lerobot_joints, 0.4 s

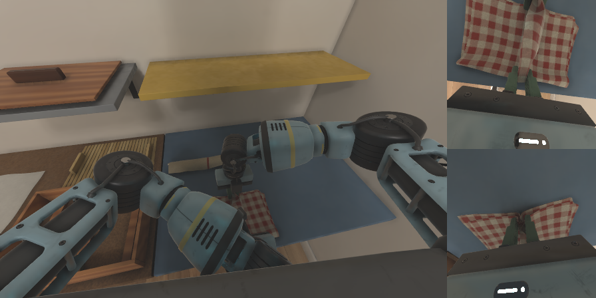R joints 106 22 -105 98 -93 76 -108, 434 -68 31, -11 -1 -99, 9 -100 0, 16. L joints 97 -9 -110 115 -133 100 131, 297 -77 33, 48 2 -88, 5 -100 0, 16. Torso joints 438. Base. Head -6 47. Camera 175 -8 549, 68 -7 -73, -10 -100 0
{"right_j1.pos": 106.4, "right_j2.pos": 21.7, "right_j3.pos": -105.1, "right_j4.pos": 98.4, "right_j5.pos": -92.7, "right_j6.pos": 75.5, "right_j7.pos": -108.0, "right_grip.pos": 14, "left_j1.pos": 97.1, "left_j2.pos": -9.1, "left_j3.pos": -110.4, "left_j4.pos": 114.7, "left_j5.pos": -133.3, "left_j6.pos": 100.0, "left_j7.pos": 130.8, "left_grip.pos": 14, "t1.pos": 438.2, "forward.pos": 0.0, "left.pos": 0.0, "turn_left.pos": 0.0, "pan.pos": -5.7, "tilt.pos": 46.9}

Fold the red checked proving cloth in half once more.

{"right_j1.pos": 106.4, "right_j2.pos": 21.8, "right_j3.pos": -105.1, "right_j4.pos": 98.5, "right_j5.pos": -92.7, "right_j6.pos": 75.6, "right_j7.pos": -107.9, "right_grip.pos": 5, "left_j1.pos": 97.2, "left_j2.pos": -9.0, "left_j3.pos": -110.3, "left_j4.pos": 114.7, "left_j5.pos": -133.2, "left_j6.pos": 100.1, "left_j7.pos": 130.7, "left_grip.pos": 7, "t1.pos": 438.2, "forward.pos": 0.1, "left.pos": 0.0, "turn_left.pos": 0.0, "pan.pos": -5.7, "tilt.pos": 46.9}
